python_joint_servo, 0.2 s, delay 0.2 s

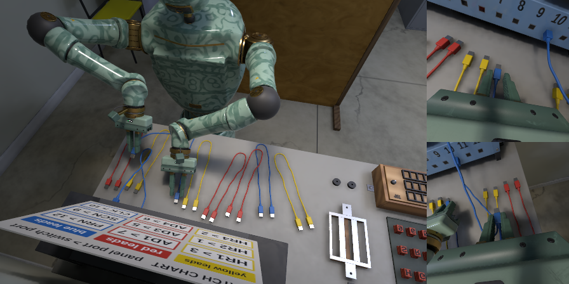R joints 139 27 -125 128 89 -75 -51, 511 -113 93, 57 -1 -82, -3 -100 -1, 14. L joints 116 13 -123 107 66 -86 -37, 604 61 15, 76 7 -64, 9 -100 0, 24. Torso joints 214. Base. Camera 905 270 805, -55 -14 -82, -22 97 -2
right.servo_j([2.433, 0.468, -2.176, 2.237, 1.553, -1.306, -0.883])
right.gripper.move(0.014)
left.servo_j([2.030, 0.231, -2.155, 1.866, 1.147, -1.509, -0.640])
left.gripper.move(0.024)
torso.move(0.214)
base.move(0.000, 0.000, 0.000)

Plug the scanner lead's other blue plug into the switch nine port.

right.servo_j([2.444, 0.470, -2.171, 2.236, 1.569, -1.307, -0.894])
right.gripper.move(0.000)
left.servo_j([2.033, 0.232, -2.154, 1.869, 1.149, -1.511, -0.640])
left.gripper.move(0.000)
